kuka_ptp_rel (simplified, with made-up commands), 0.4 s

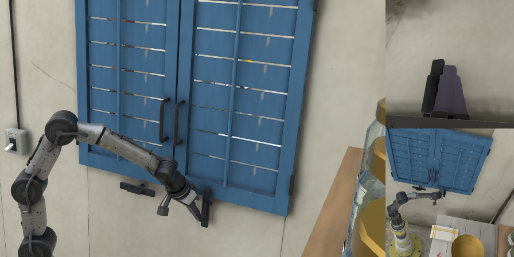R joints 60 -3 23 99 38 38 -65, 308 -348 1063, 56 -20 -81, 35 94 1, 0. Camera -822 -820 1740, 87 39 -31, 42 -90 5

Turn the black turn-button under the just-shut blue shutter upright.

PTP_REL {A1 1.15, A2 -8.68, A3 -3.58, A4 7.02, A5 -8.74, A6 0.90, A7 15.10}
GRIP(13.6)
